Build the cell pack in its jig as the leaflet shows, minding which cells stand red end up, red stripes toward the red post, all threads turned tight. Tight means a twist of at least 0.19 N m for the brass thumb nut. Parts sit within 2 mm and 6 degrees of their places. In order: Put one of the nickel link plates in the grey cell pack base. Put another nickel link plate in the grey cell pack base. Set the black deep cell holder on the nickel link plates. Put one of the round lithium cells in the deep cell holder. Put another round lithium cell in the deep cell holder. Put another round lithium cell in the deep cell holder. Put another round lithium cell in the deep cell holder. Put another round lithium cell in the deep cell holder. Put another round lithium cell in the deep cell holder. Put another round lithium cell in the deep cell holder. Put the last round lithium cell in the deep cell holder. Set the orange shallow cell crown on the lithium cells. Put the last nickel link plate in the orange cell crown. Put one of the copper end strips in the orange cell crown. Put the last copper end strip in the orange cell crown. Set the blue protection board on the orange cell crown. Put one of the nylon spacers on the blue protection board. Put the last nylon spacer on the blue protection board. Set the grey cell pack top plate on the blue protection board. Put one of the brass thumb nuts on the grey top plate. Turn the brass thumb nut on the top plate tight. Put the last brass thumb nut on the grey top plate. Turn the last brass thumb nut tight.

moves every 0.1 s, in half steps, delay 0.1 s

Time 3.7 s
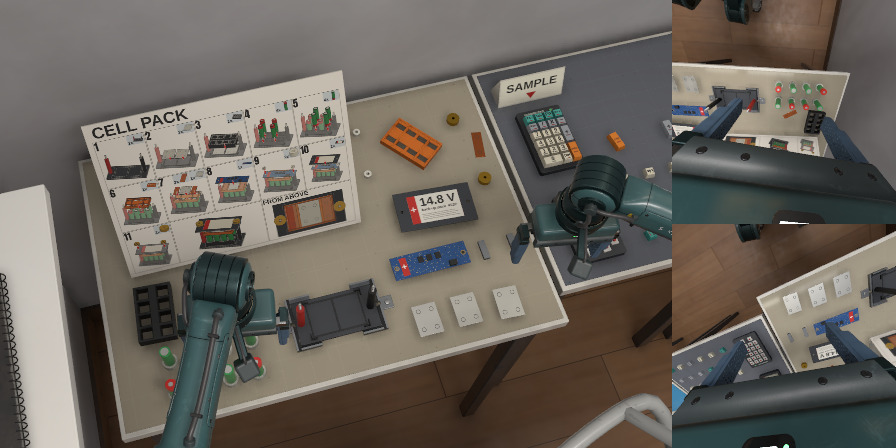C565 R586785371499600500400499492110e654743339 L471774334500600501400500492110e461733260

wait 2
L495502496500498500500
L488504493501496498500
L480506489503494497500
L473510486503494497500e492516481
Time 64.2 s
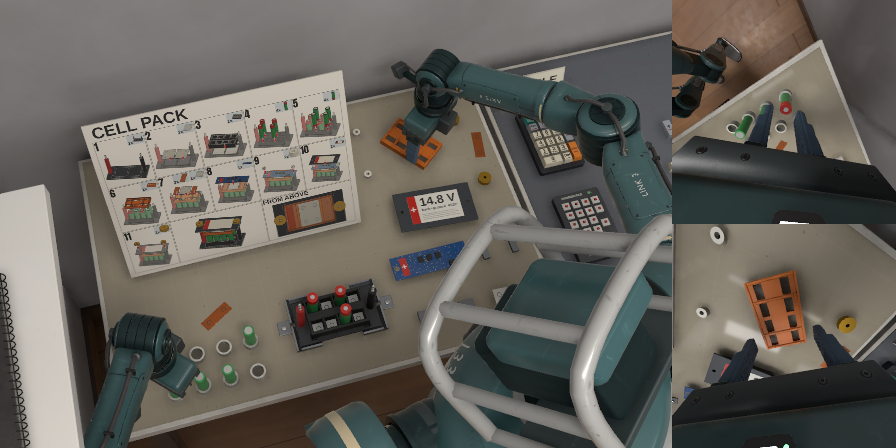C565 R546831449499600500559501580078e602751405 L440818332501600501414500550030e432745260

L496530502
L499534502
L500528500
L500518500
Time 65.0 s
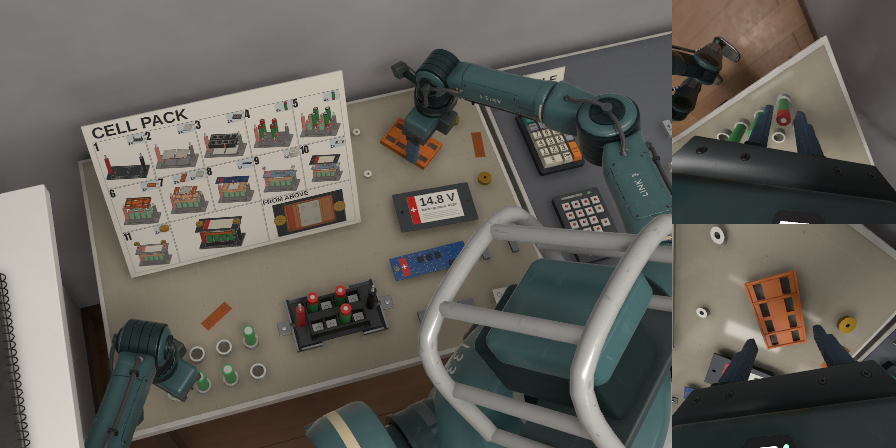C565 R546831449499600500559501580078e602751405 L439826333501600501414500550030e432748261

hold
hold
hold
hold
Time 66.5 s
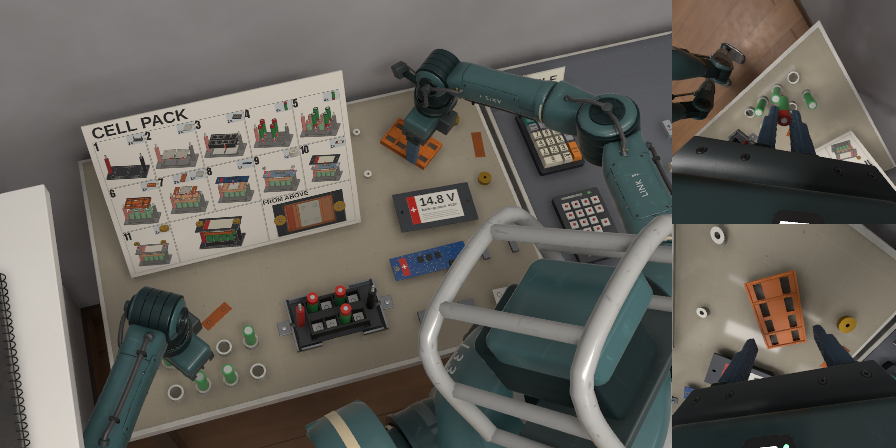C565 R546831449499600500559501580078e602751405 L451804338501600501425500566017e431744266

L599478547500536500500
L600482548500536500500
L600480548500536500500
L602480549500536500500
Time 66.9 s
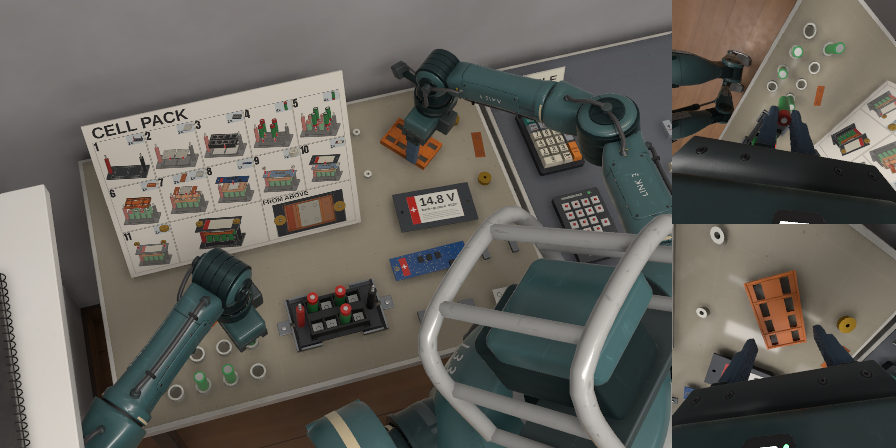C565 R546831449499600500559501580078e602751405 L473799349500600500445500584017e431748286

L600484548500534500500e523506609
L597490545501534498500
L582516538501530498500
L561542529500524500500
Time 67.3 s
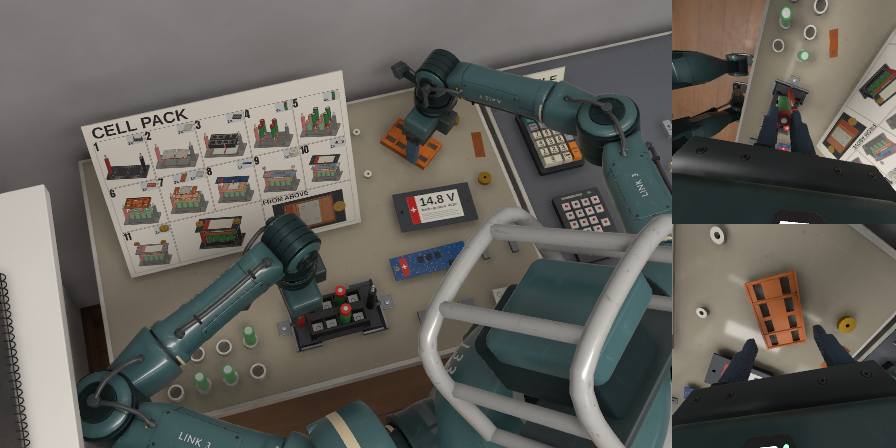C565 R546831449499600500559501580078e602751405 L493798358500600500467500595017e437750308

L534546515500516500500
L512534504
L502518501
L500506500
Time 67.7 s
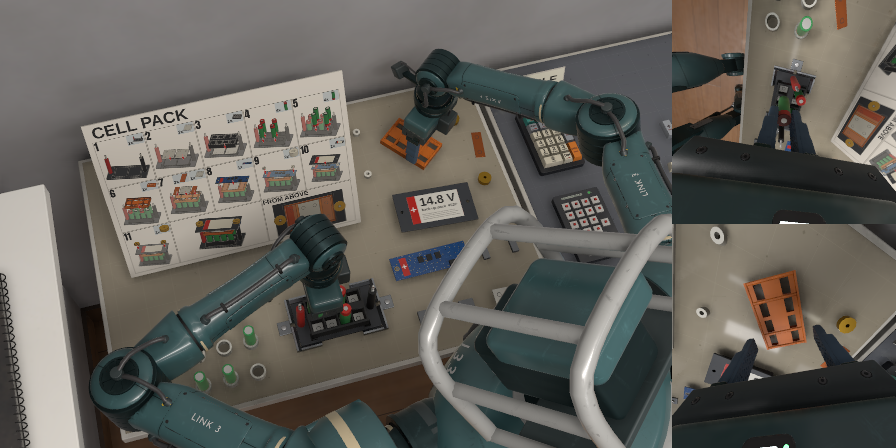C565 R546831449499600500559501580078e602751405 L498806360500600500474500597017e440755312

hold
hold
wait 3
L498508499
L498522499
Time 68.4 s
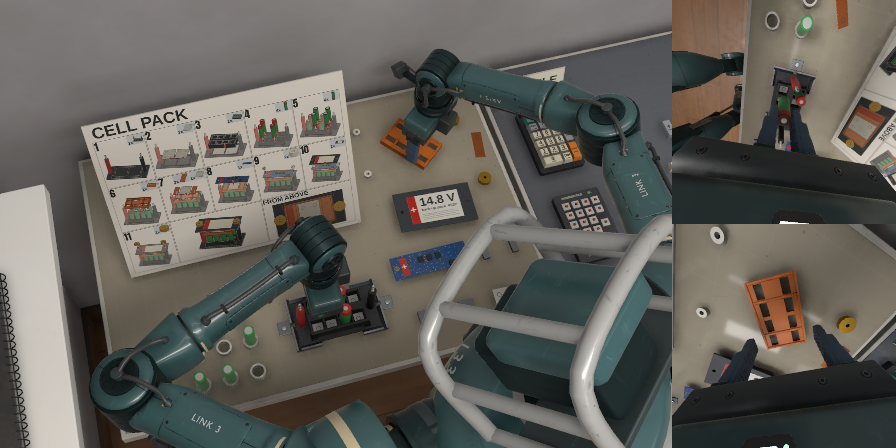C565 R546831449499600499559501580078e602751405 L498806360500600500474500597017e440755312

L500542500
L500554500501500498500
L500554500
L498546499
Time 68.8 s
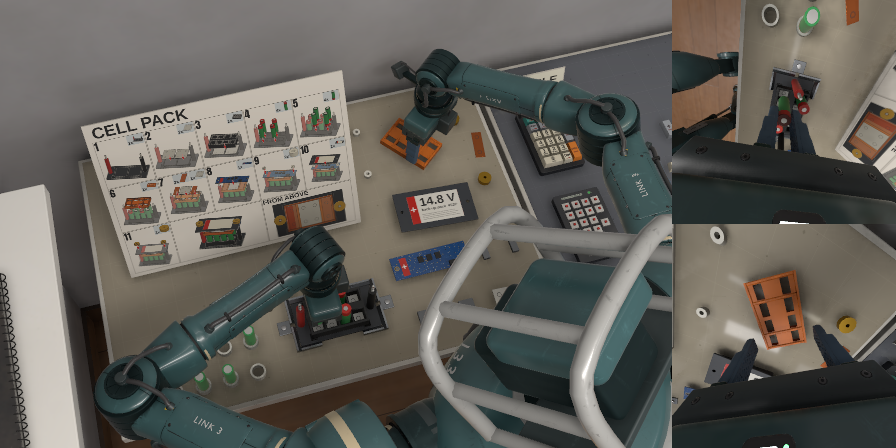C565 R546831449499600499559501580078e602751405 L498817360501600501474500597017e441760310

L500538500
L500530500
L500524500
L500518500
